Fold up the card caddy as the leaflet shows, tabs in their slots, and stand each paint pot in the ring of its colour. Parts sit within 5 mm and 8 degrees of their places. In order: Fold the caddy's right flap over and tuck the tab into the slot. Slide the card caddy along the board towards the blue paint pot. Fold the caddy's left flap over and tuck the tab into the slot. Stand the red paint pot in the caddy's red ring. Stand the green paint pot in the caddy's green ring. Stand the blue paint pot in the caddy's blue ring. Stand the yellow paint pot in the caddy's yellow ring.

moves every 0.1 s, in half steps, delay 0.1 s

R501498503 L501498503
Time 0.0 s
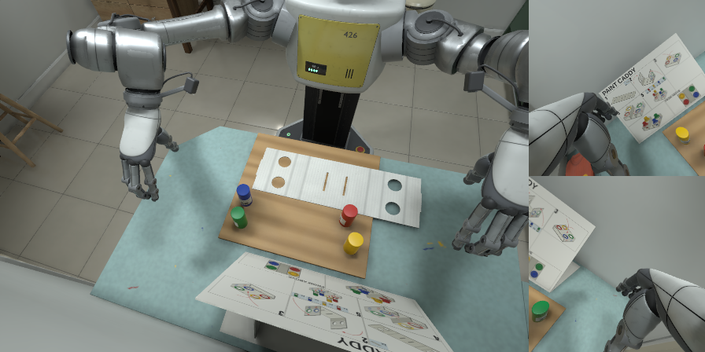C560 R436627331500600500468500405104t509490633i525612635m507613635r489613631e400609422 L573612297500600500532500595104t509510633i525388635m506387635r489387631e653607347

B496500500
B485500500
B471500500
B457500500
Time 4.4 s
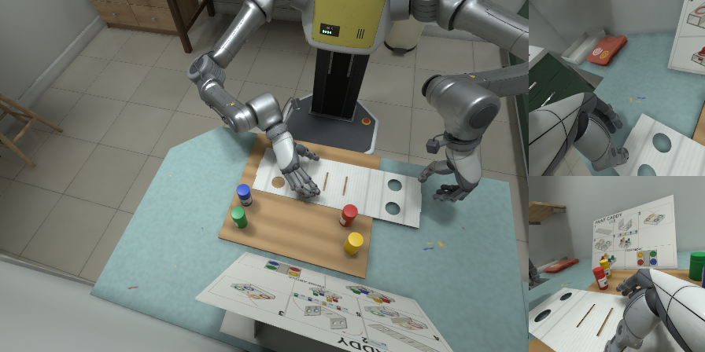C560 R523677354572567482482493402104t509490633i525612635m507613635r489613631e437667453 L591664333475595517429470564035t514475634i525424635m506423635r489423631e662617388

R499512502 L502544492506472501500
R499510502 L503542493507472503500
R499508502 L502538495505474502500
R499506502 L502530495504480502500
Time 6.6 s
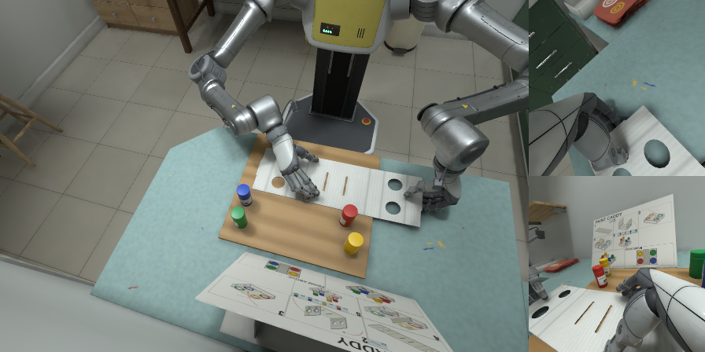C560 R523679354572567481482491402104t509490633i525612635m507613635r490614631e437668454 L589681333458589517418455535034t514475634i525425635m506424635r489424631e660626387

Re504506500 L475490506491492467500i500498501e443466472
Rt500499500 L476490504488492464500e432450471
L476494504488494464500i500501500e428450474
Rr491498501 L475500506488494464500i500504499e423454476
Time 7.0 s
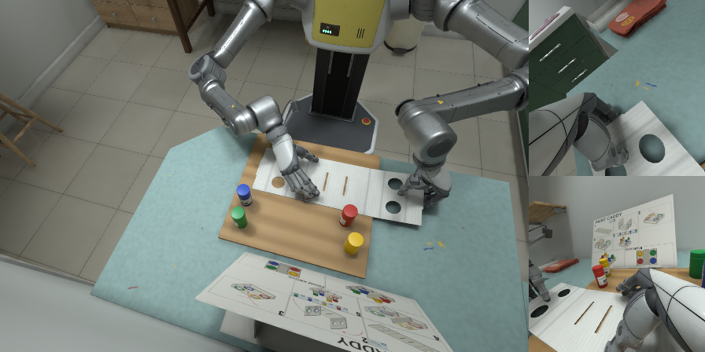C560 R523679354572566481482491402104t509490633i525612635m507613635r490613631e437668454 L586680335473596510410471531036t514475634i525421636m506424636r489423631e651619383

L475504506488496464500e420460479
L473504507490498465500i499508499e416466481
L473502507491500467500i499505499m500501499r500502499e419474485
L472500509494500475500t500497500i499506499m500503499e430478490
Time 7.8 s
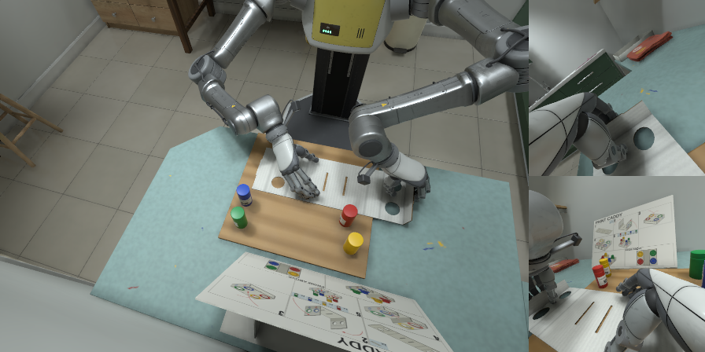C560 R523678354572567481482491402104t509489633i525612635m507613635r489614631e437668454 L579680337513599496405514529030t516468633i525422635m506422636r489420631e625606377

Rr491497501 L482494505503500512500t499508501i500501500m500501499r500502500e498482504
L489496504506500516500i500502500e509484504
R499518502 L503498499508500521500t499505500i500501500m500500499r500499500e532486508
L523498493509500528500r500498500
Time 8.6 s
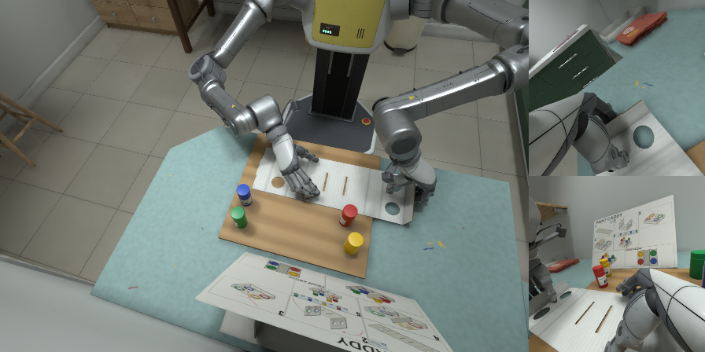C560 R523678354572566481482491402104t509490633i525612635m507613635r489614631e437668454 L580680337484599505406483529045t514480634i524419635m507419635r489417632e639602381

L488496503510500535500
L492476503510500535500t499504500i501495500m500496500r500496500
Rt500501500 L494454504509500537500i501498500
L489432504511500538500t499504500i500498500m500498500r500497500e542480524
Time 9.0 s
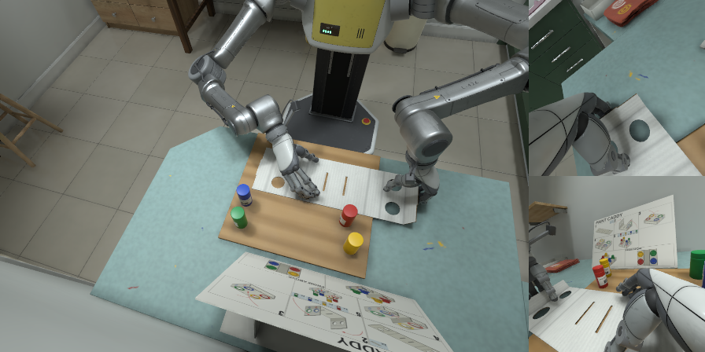C560 R523678354572566481482491402104t509490633i525612635m507613635r489614631e437668454 L578679337460591512413459527055t513484634i525412635m507412635r489412632e649604384

L479418508512500536500m500500501e530476520
Rr492496501 L462412511512500536500i500501501r500499499e519478515
Rt500502500 L444424516512500536500
Rt500503501 L428442522512502536500i500503500m500503500r500501500
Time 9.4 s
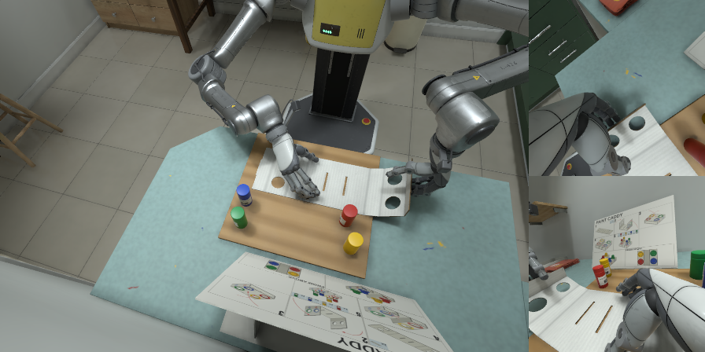C560 R523678354572567481483491402104t509489633i525612635m507613635r488614631e437668454 L573663339438576518427435522063t512487634i525408635m507408636r489409631e657599389

L423470524509502533500i500503500m500503500
Rt501504501r492495502 L423496524508500526500
L436520519506500516500i500502500
Rt501505501 L457534513503500508500i500501500m499500500
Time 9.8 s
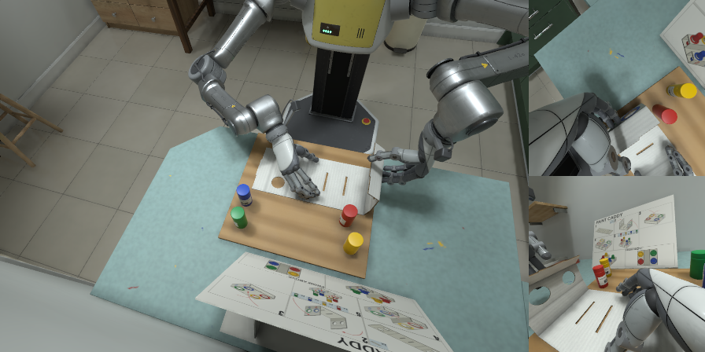C560 R523678354572567481483491402104t509490633i525612635m507613635r488614631e437668454 L558655343423559523443419518060t512488634i525411636m507412635r489410631e655600387

L482542505i500499500
Rt501504501 L499540502m500498500
Rr492494502 L504530500
Lm500497500
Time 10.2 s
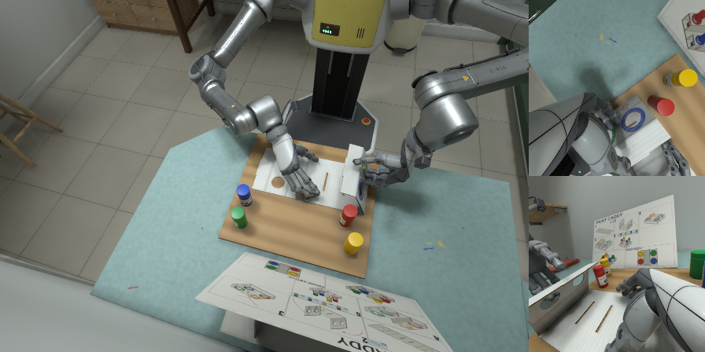C560 R523678354572566481483491402104t509490633i525612635m507613635r489614631e437668454 L552662345421556524446417516059t512488634i525411636m506413635r489410631e653605385

L500504500
Rr492494502 Lm500497501
hold
Rr492493502 L500504500
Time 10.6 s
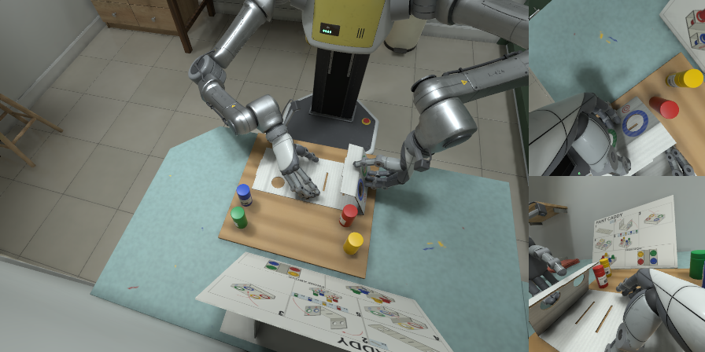C560 R523678354572566481483491402104t509490632i525612635m507613635r489614631e437668454 L553664345421556524446417517061t512488634i525411636m506411635r489410631e653605385

L501512498499500497500
L498514499496500489500
L490510502493500477500e462482487
L484506506491500467500e444472483
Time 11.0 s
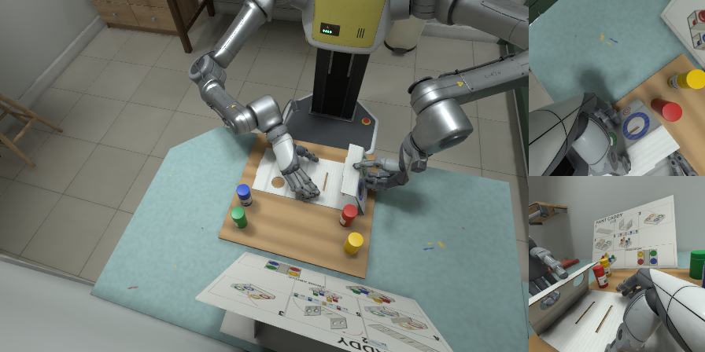C560 R523678354572567481482490402104t509490632i525612635m507613635r488614631e437668454 L553666345423559524444419517060t512488634i525411636m506412635r489410631e652605385

L482506505489500462500t500498500m501496501
L485506504489500462500
Rr492492502 L487506505488500464500m500501500
L487508505488500464500t501495500
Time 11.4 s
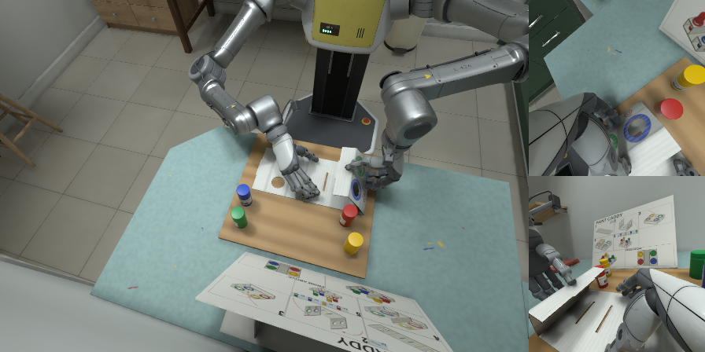C560 R523678354572566481482490402104t509490632i525612635m507613635r489614631e437668454 L551668345442580518424440523065t512491634i525411636m507409636r489410631e640600382

L487510505489500462500
Rr493492502 L489512504489500462500t501493500m500501499
L495514502489500462500t501492500
L499516502488500464500t502490501
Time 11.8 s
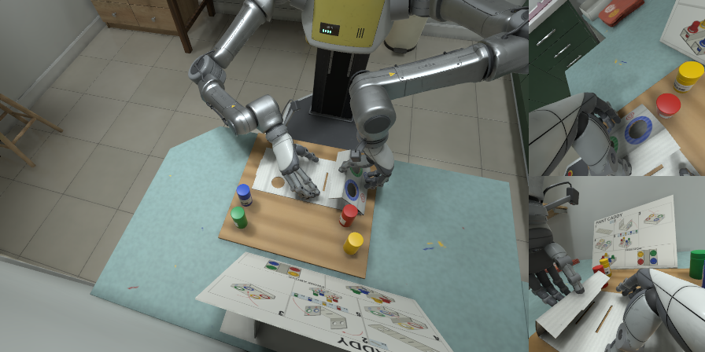C560 R523678354572566481482491402104t509490632i525612635m507613635r489614631e437668454 L549669346462592512412460527065t512492634i525411636m507411636r489410631e626597379

L503520499488500464500
L507518499490500469500t502486500
Rr493491501 L507512499t503481500
Lt503479500
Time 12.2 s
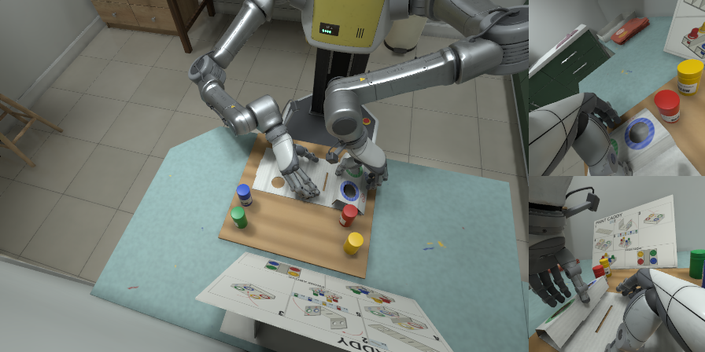C560 R523678354573566481482491402104t509490633i525612635m507613635r489614631e437668454 L549672346486599504405486529068t511495634i525411636m507411635r489410631e613596379

Lt503483499
Rr493491502 Lt500494500i499503500m500502500r500503500
Lt500494500i499508500m500505500r500506500
Rr493491503 Lt500491499i499510499m500507499r500502500
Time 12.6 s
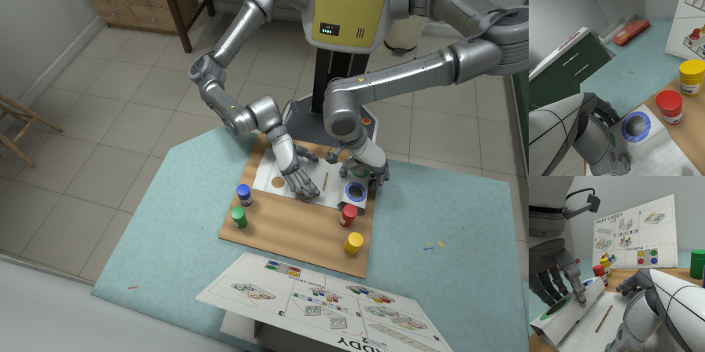C560 R523678354572566481483491402104t509490633i525612635m507613635r489614630e437668454 L550673346487599504405487529062t512488634i525409636m507409635r489410631e612596379

Lt500489499i500507499m500505499r500501500
Rr493490503 Lt500487499m500503500
Lt500490500i500503500m500501500r500501500
L504510500498500490500t500491500e474492504
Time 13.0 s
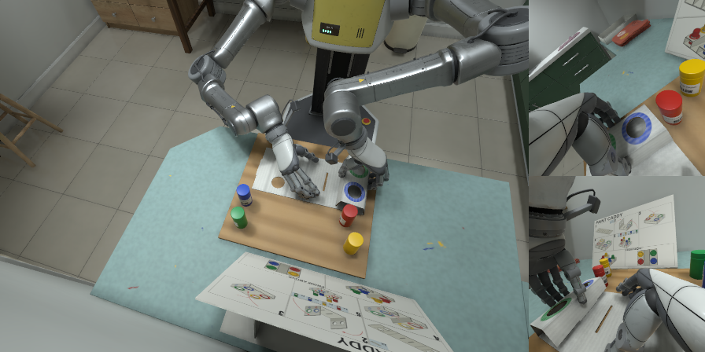C560 R523678354572566481483491402104t509490633i525612635m507613635r489614631e437668454 L550673346487599504405487529062t512490634i525412635m507412635r489412631e612596379

L508518497494500475500t500492500i500502500e446484508
L508522497492500474500t500492500e441486508
L504518500495500482500t500491500e457492507
L502516501496500489500t500491500e464496506
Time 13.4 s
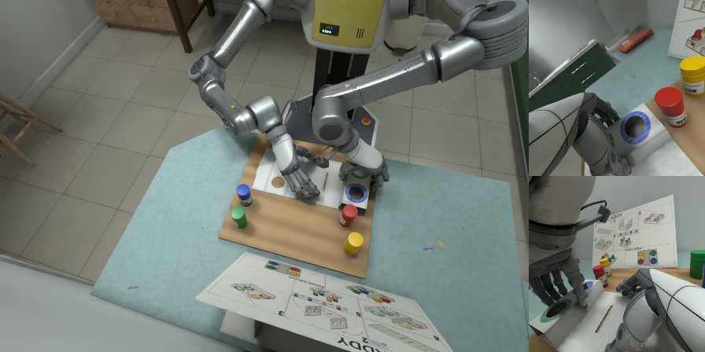C560 R523678354572566481483491402104t509490633i525612635m507613635r489614631e437668454 L551675345500600500404500530063t512491634i525412635m507412635r489413631e604593380

L502518501498500490500t500490500i500503500e466496507
L503518499498500490500t500489500e467500505
L503518499498500490500t501488499i499504500e467502505
Rr493489503 L503520499497500492500t501486499m500502500e469502506
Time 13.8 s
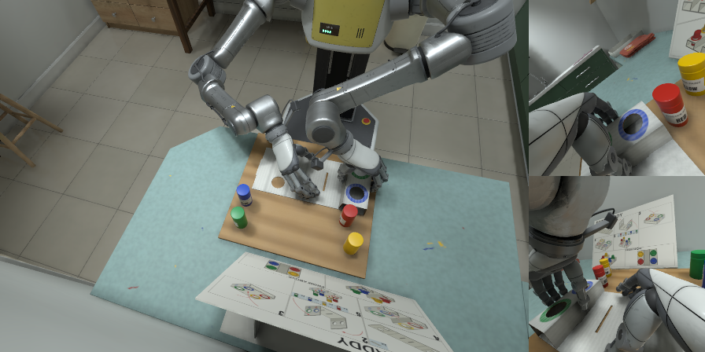C560 R523678354572566481483491402104t509490633i525612635m507613635r489614631e437668454 L551677345508600498405508530064t512492634i525412635m507412635r489412631e598591382

L502518501498500495500t501487500e469500506
L502508501498498495500t500491500i500505500m500503500
L503504499t500494500i500503500m500502500r500501500
L505502498500500500500t500495500i500502500
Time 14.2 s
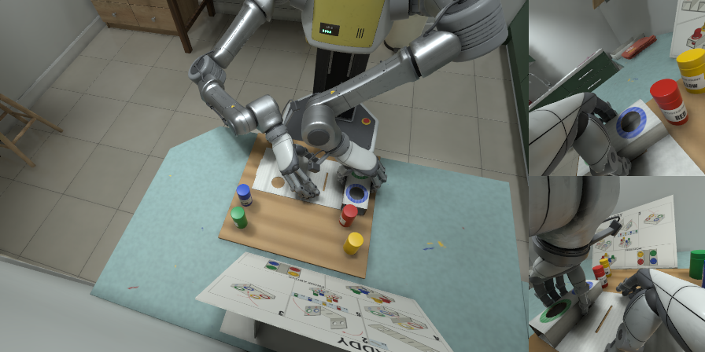C560 R523678354572566481482490402104t509490633i525612635m507613635r489614631e437668454 L551679345512599496405512529060t512489634i525413635m507412635r489412632e593590383

L505500498t500496500i500501500
L507500499t500496500m500501500
L507500499t500496500
hold
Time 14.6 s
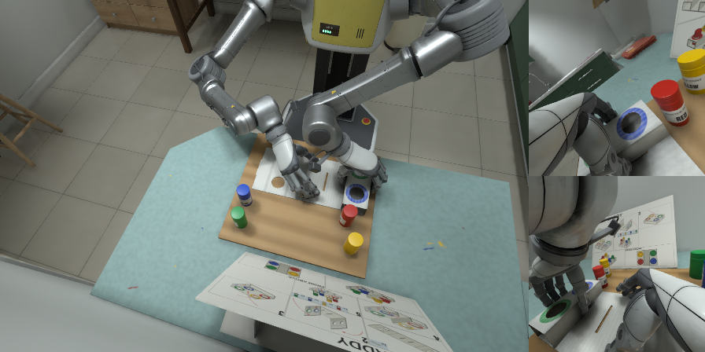C560 R523678354572566481482491402104t509490633i525612635m507613635r489614632e437668454 L552679345511599496405512529062t512491634i525413636m507413635r489413631e593589383

Lt501496500i500498500m500498500r500498500
Lt501494500
Lt501493500i500498500r500498500
Lt501492500
Rr492489502 Lt501491500
R502500501500500500500 L502500501t502490500
hold
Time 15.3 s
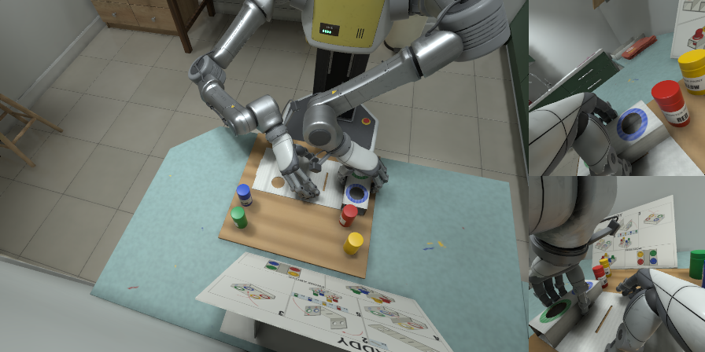C560 R523678354572566480482490402104t509490633i525612635m507613635r488613631e437668454 L552679345511599496405512529065t512492634i525411635m507411635r489411631e594589383

R502502501t500501500 Lt502490500
Rt500497500
Rr496495501 Lt501491500
Rr496496501
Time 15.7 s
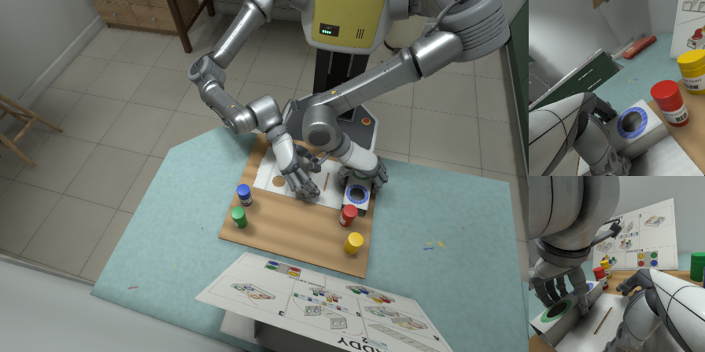C560 R523678354572566480483489402104t509491633i525612635m507613635r485609632e437668454 L552679345511599496405512529062t512489634i525411635m507411635r489410631e594589383

R499514502509502500500 L504500500
R499522502512502499500r497497501 L506500501t501491500
R500524500512502499500r497498501 Lm499500501
Rr496498501 Lt502490500
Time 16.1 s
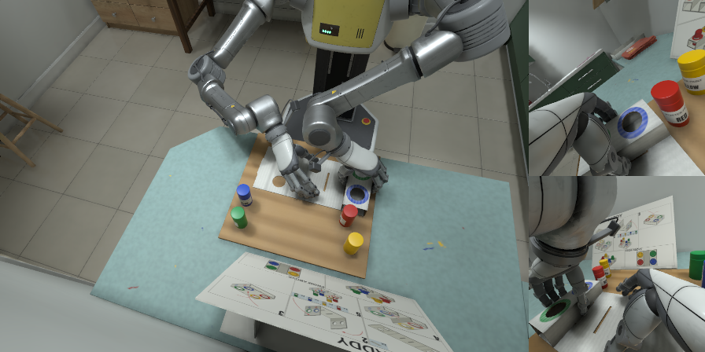C560 R522678354572566480482490402104t509490633i525612635m507613635r489610632e437668454 L552678345511599496405512529062t512489634i525411635m507410635r489410631e594589383

Rr494498501 L505500498
Rr493499501 Lm500501500
R502516501r492499501 Lt501494500i500501500m501502499
R489496506511504501500t500499500 Li500502500
R473472512515510500500r491499500 Lt501491499i500504499m500502499r500501500
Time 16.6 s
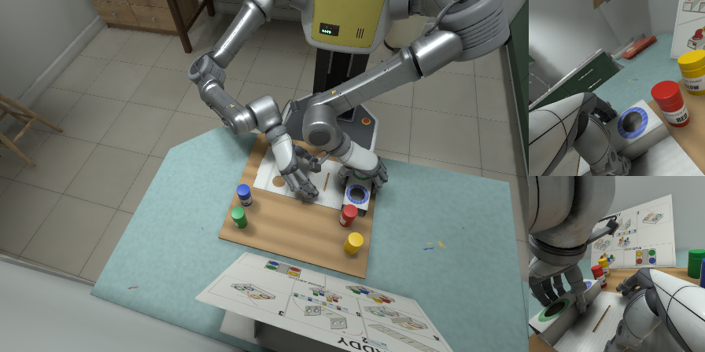C560 R522679354572566481481492402104t509490633i525612635m507613635r491611632e437668454 L552678345511599496405512529062t512489634i525411636m506411635r489410632e594589383

R452444518517516501500t500501500 Lt501486499i500506500m500503500r500502500
R441424523517520501500i500499500m500499500r499500500 L503500503t501487499
R429428529519522502500t500504501i500498501r505500500 L493500510t501488499
R422448530523524504500t500508502i500496501m500497500r506498499 L482500516t501489499
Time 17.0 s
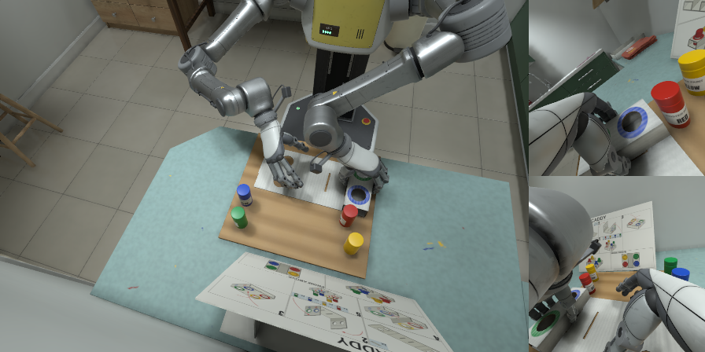C560 R511667357569569479469502405104t509491633i525611635m507612635r483610632e431659455 L552679345511599496405512529060t512488634i525412636m507411636r489410632e594589383

R420466530523526504500t501503500i500497500r504498499 L465500524t500490499i499505499e464504508
R423478529521524503500t500502500i500496500m500495500r502497500 L455500530500498500500t500491499e443490520
R426486528519524502500t500501499i500497499m500495500r501497500 L450500532t500492500r500502500e439492523
R426486528518524504500t500501500i500499500m500499500r500496500 L447498533t500492500i500504500m500503499e445502519
